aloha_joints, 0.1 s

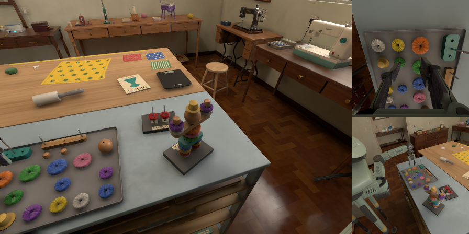R joints -79 108 82 91 71 97 -92, 679 270 944, 0 0 -100, 98 -22 0, 51. Torso joints 599. Base. Camera 231 -41 1338, 67 -37 -64, -48 -88 0
[-1.377, 1.887, 1.432, 1.589, 1.247, 1.693, -1.608, 0.42, 0.599, 0.000, 0.000, 0.000]

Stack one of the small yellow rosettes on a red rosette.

[-1.464, 1.862, 1.443, 1.602, 1.271, 1.681, -1.562, 0.42, 0.599, 0.000, 0.000, 0.000]
